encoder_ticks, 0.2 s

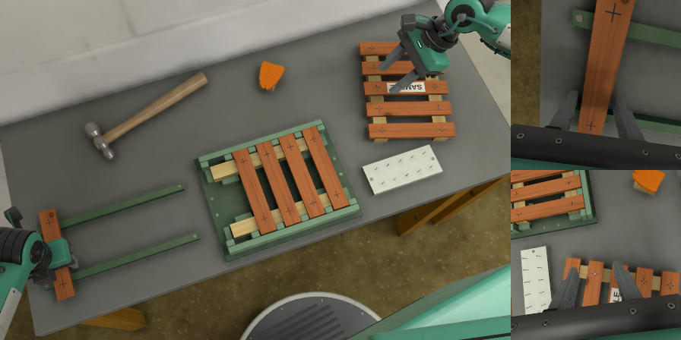R joints 55 71 -63 100 -76 70 -60, 550 -371 153, 7 49 -87, 99 -14 0, 48. L joints 50 66 -70 100 71 -76 27, 522 427 25, 0 0 -100, -12 -99 0, 50. Torso joints 721. Base. Camera 198 132 1060, 30 -16 -94, -45 -89 0
2678,2859,1333,3191,1182,2841,1361,48,2613,2802,1253,3190,2859,1184,2351,50,721,0,0,2048

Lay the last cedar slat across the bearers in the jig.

2678,2859,1333,3192,1182,2841,1361,48,2610,2801,1252,3187,2855,1189,2350,50,721,0,0,2048
